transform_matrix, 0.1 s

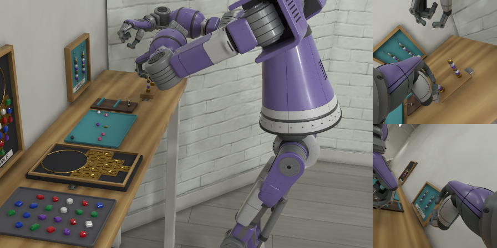R 614 -134 155, 26 62 -74, 30 68 67, 8, tips 17 31 106, 18 64 108, 6 43 74, -10 40 66. L 478 -60 63, 0 0 -100, -100 -4 0, 0, tips 18 -35 106, 19 -57 107, 7 -44 65, -10 -42 58. Base. Camera -265 1495 729, 32 -84 -44, -93 -37 4
right matrix: -0.919 0.297 0.260 0.614 0.395 0.682 0.615 -0.134 0.006 0.668 -0.744 0.155; gripper: 0.008; thumb: 0.017 0.031 0.106; index: 0.018 0.064 0.108; middle: 0.006 0.043 0.074; ring: -0.010 0.040 0.066
left matrix: 0.037 -0.999 0.004 0.478 -0.999 -0.037 0.001 -0.060 0.000 -0.004 -1.000 0.063; gripper: 0.000; thumb: 0.018 -0.035 0.106; index: 0.019 -0.057 0.107; middle: 0.007 -0.044 0.065; ring: -0.010 -0.042 0.058
base: 0.000 0.000 0.000

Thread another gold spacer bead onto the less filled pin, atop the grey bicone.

right matrix: -0.919 0.297 0.260 0.614 0.395 0.682 0.616 -0.134 0.006 0.668 -0.744 0.155; thumb: 0.017 0.030 0.106; middle: 0.006 0.043 0.075; ring: -0.010 0.040 0.067
left matrix: 0.040 -0.999 0.003 0.478 -0.999 -0.040 0.001 -0.060 0.000 -0.003 -1.000 0.063; gripper: 0.001; thumb: 0.018 -0.034 0.106
